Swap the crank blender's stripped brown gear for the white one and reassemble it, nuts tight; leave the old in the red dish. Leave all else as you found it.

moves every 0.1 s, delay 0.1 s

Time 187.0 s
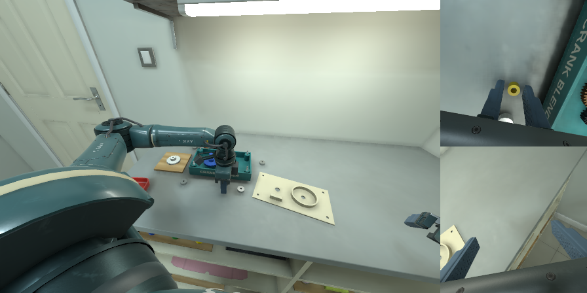C534 R605574279557571542559500419110e622539199 L502608343500600500517500599029e426550339 E539534

L499462502
L497457505500500500503
L494464514
L490475525
L485487537
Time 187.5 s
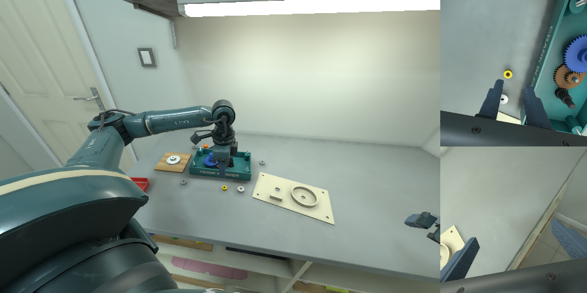C534 R605574279557571542559500419110e622539199 L500590347501600500517500599032e426545339 E539534

L481495545
L479500548
L480501545
L484500538
L488500528
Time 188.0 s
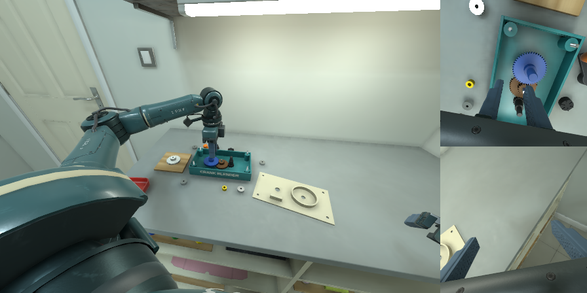C534 R605574279557571542559500419110e622539199 L491588368500600499517501599032e423544338 E539534

L494500515
hold
hold
hold
hold
L500513500
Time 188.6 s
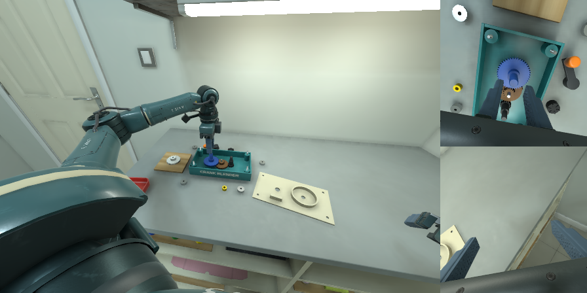C534 R605574279557571542559500419110e622539199 L488588376500600500517500599032e424544339 E539534

L501525500e498504499
L500527500e498503499
L500519501
L500510500
hold
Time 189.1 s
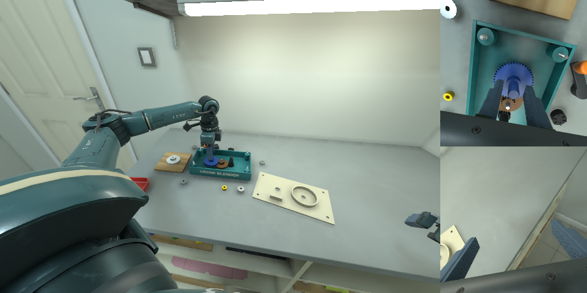C534 R605574279557571542559500419110e622539199 L488597376500600500517500599032e423546338 E539534

hold
L500500500500500500468
hold
hold
hold
